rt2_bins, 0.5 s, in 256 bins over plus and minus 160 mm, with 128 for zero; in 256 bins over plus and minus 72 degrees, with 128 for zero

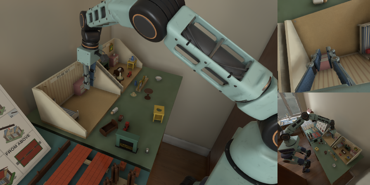R 695 42 96, 10 3 -99, -35 94 -1, 20. Base. Camera 103 436 557, 50 -65 -58, -74 -66 10

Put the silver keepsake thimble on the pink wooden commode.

0 149 172 113 131 123 128 218 128 128 128
